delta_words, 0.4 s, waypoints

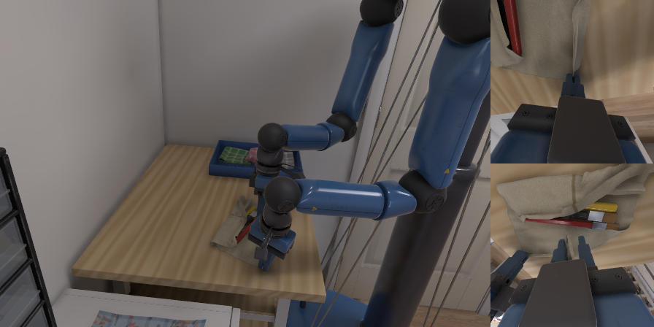R 85 527 764, -2 100 -9, 25 9 96, 25. L 85 564 602, -6 99 16, 84 13 -52, 2. Base. Camera 583, 3 44 90, 100 -6 0

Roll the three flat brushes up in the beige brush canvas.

R right 2 down 4 near 2 tipaway 0 L left 1 open 1 B500500500
